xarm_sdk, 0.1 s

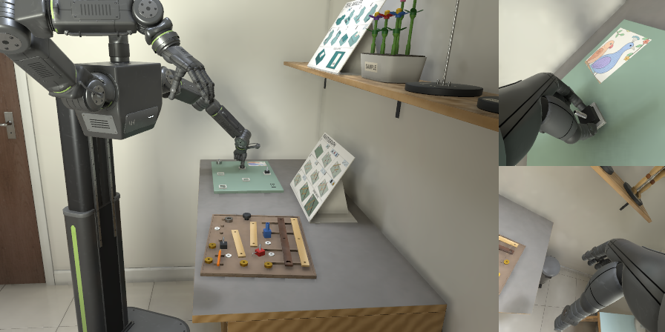R 453 -305 530, 0 0 -100, 100 0 0, 81, tips 13 -10 103, 18 89 104, 3 90 105, -11 90 102, -24 88 86. L 242 741 32, -1 1 -100, 42 -91 -1, 12, tips 13 -22 105, 13 -56 105, 6 -38 53, -8 -36 47, -18 -35 43. Base. Camera 856 -1144 657, -28 91 -30, 95 30 3
right.set_servo_cartesian([453.2, -305.5, 529.5, -179.9, 0.0, 90.0])
right.set_gripper_position(850)
right.move_thumb(12.5, -10.4, 103.3)
right.move_index(17.8, 89.0, 104.3)
right.move_middle(3.3, 89.6, 105.3)
right.move_ring(-10.5, 89.9, 102.2)
right.move_little(-23.7, 87.8, 85.8)
left.set_servo_cartesian([242.1, 740.7, 32.3, -179.4, 0.3, 24.7])
left.set_gripper_position(128)
left.move_thumb(12.9, -22.4, 104.5)
left.move_index(12.6, -56.2, 105.4)
left.move_middle(5.7, -38.1, 52.9)
left.move_ring(-8.3, -35.6, 47.0)
left.move_little(-18.4, -34.9, 42.8)
base.move(0.0, 0.0, 0.0)

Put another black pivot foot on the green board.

right.set_servo_cartesian([453.2, -304.9, 529.7, -179.9, 0.1, 90.0])
left.set_servo_cartesian([242.0, 741.0, 31.2, -179.5, 0.4, 24.7])
left.set_gripper_position(146)
left.move_thumb(12.9, -21.1, 104.5)
left.move_index(12.6, -58.4, 105.3)
left.move_middle(5.7, -38.2, 52.9)
left.move_ring(-8.4, -35.7, 46.7)
left.move_little(-18.1, -34.9, 42.8)
base.move(0.0, 0.1, 0.0)
